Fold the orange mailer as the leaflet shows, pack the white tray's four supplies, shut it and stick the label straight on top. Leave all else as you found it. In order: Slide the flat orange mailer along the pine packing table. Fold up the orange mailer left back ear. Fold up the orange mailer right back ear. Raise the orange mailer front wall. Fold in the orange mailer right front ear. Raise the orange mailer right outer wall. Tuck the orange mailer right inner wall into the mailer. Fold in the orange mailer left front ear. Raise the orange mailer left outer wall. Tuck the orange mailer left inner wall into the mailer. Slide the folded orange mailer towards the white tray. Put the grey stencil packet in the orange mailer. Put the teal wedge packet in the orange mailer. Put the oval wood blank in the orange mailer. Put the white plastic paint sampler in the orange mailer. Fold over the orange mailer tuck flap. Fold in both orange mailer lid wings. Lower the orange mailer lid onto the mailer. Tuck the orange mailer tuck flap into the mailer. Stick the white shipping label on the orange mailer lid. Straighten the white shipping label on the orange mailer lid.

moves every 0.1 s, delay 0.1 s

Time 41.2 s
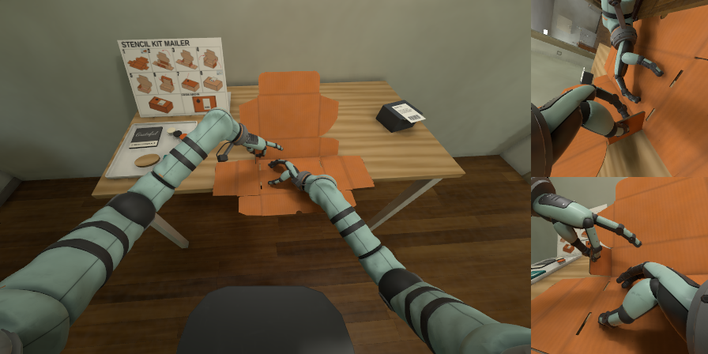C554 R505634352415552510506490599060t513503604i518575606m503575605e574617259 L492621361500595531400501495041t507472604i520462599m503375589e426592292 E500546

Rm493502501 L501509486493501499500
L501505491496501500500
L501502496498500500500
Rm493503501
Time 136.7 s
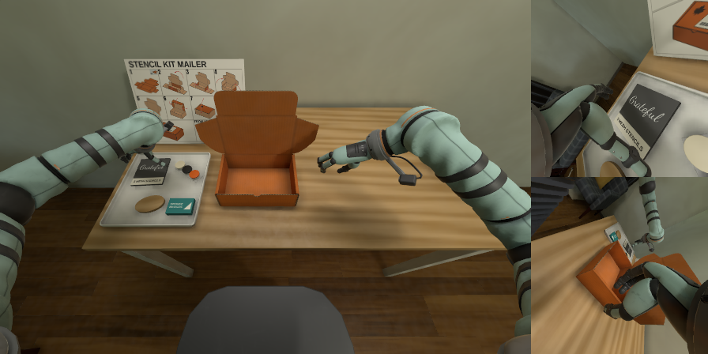C554 R544596327494596526401492507030t513518604i518561605m503561605e617580267 L397623352499600495600500493081t513528592i518392592m503393594e391568286 E500546

L493512501500491500500
L499505499
hold
hold
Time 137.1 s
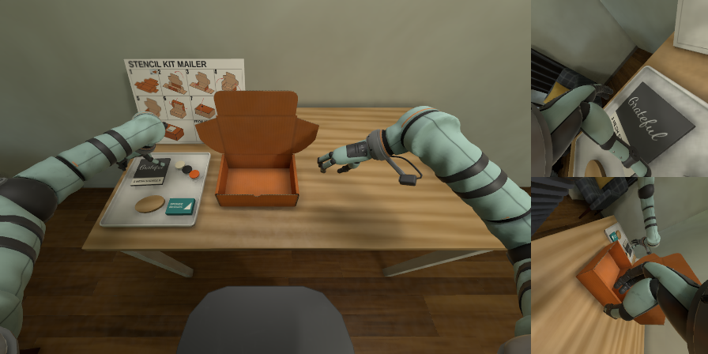C554 R544596327494596526401492507030t513518604i518561605m503561605e617580267 L394628353500600495600500506081t513528592i518392592m503393594e393570287 E500546

hold
hold
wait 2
R501498499 L501497499
R502498499
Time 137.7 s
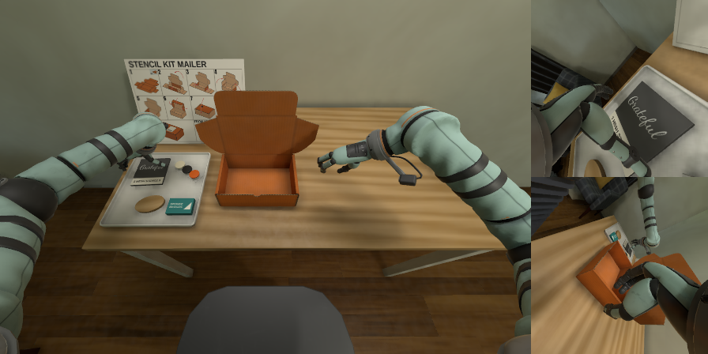C554 R544596327494596526401492507030t513518604i518561605m503561605e617580267 L394628353500600495600500506081t513528592i518392592m503393594e393570287 E500546

L501498499
hold
hold
L502508502t500497502i500504503m500503502
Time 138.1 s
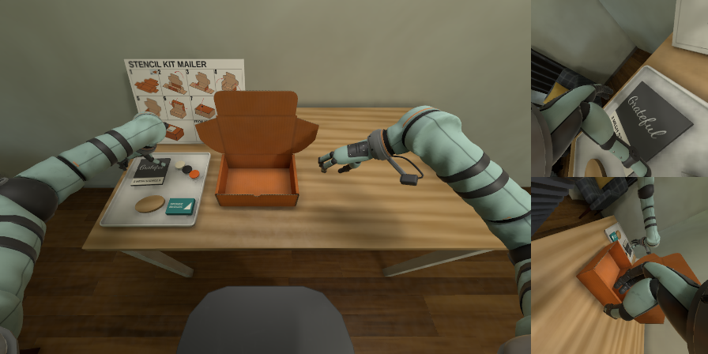C554 R544596327494596526401492507030t513518604i518561605m503561605e617579267 L394628353500600495600500506081t513528592i518392592m503393594e393570287 E500546

L503517504500501500500i500504502m500501500
L502517502t500491505i500508504m500504501
L501512500t500498501i500502501m501500500
L500506499t500495503i500505503m500503502
